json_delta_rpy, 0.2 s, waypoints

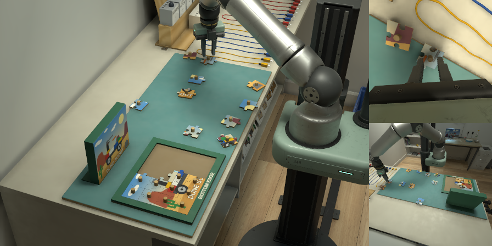R -384 -463 51, 0 0 -100, -56 83 0, 28. Camera 1342 67 1115, -74 -27 -62, -34 94 -1

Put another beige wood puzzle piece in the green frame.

{"arm": {"position": {"x": 0.3, "y": -0.9, "z": -5.0}}}
